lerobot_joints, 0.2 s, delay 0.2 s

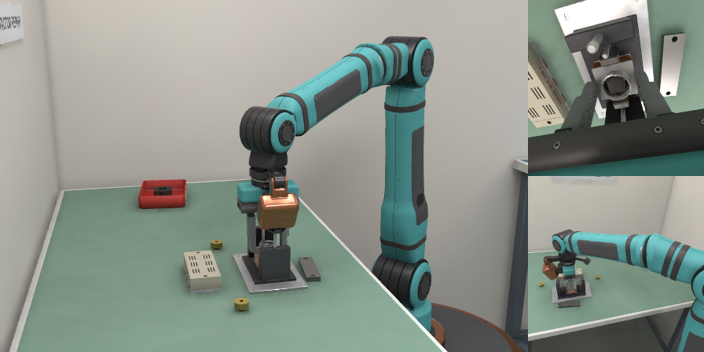R joints -43 0 105 0 76 -51, 487 401 919, 0 0 -100, -100 -8 0, 50. Camera 649 1530 1359, -13 -96 -26, -99 14 0
{"j1.pos": -43.3, "j2.pos": -0.5, "j3.pos": 104.6, "j4.pos": -0.1, "j5.pos": 75.9, "j6.pos": -51.4, "grip.pos": 46}

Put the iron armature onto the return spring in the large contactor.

{"j1.pos": -43.9, "j2.pos": -1.6, "j3.pos": 102.9, "j4.pos": -0.1, "j5.pos": 78.4, "j6.pos": -50.4, "grip.pos": 46}
